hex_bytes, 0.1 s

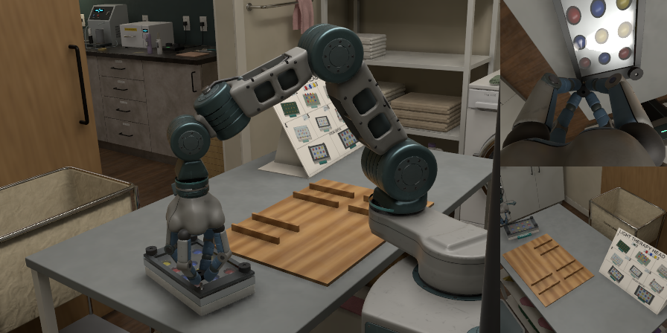R -121 543 1012, 0 100 0, 93 0 -36, 18, tips 0 -19 156, 18 0 157, 0 18 157, -18 0 157. Base. Camera 634, -2 32 95, 100 5 0

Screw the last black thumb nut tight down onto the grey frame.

80080A7FB7F68087EEFB5800800800800800800800800800800800800800800800
